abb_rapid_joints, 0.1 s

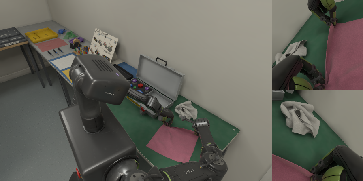R joints 71 9 -93 57 -121 41 -147, 618 22 30, -2 3 -100, 88 47 0, 0, tips 18 45 124, 27 51 126, 5 39 121, -10 43 56, -22 42 51. L joints 63 48 -91 99 38 -45 53, 518 186 18, 1 1 -100, -95 31 0, 0, tips 18 -41 122, 24 -54 125, 8 -51 124, -10 -43 56, -22 -42 51. Torso joints 455. Base. Camera -51 -407 937, 39 68 -62, 86 -52 -2
T_ROB_R: MoveAbsJ [70.7,9.3,-92.8,57.2,-121.0,40.9,-147.3], vmax, fine, tool0;
T_ROB_R: g_MoveTo 0.0;
T_ROB_R: Set_thumb [17.8,44.7,124.1];
T_ROB_R: Set_index [26.7,50.9,125.9];
T_ROB_R: Set_middle [5.2,39.0,120.8];
T_ROB_R: Set_ring [-9.8,42.6,55.7];
T_ROB_R: Set_little [-21.8,41.8,50.9];
T_ROB_L: MoveAbsJ [63.2,48.4,-91.2,98.8,37.6,-45.2,52.6], vmax, fine, tool0;
T_ROB_L: g_MoveTo 0.0;
T_ROB_L: Set_thumb [17.9,-41.3,122.4];
T_ROB_L: Set_index [23.9,-54.4,125.0];
T_ROB_L: Set_middle [8.0,-51.4,123.8];
T_ROB_L: Set_ring [-9.7,-42.9,56.2];
T_ROB_L: Set_little [-21.8,-41.9,51.0];
Set_torso [455.0];
Set_base [0.0,0.0,0.0];

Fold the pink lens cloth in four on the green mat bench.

T_ROB_R: MoveAbsJ [71.6,10.3,-92.9,59.9,-121.9,42.3,-145.5], vmax, fine, tool0;
T_ROB_R: Set_thumb [19.2,74.1,107.8];
T_ROB_R: Set_index [17.9,32.9,117.6];
T_ROB_R: Set_middle [4.3,33.1,116.7];
T_ROB_R: Set_ring [-10.2,42.0,56.2];
T_ROB_R: Set_little [-21.2,40.9,51.8];
T_ROB_L: MoveAbsJ [63.2,48.4,-89.8,100.9,36.2,-49.5,56.7], vmax, fine, tool0;
T_ROB_L: Set_thumb [19.1,-66.5,110.4];
T_ROB_L: Set_index [20.1,-39.5,118.6];
T_ROB_L: Set_middle [5.1,-40.1,117.7];
T_ROB_L: Set_ring [-9.8,-43.1,56.1];
T_ROB_L: Set_little [-21.2,-41.1,51.6];
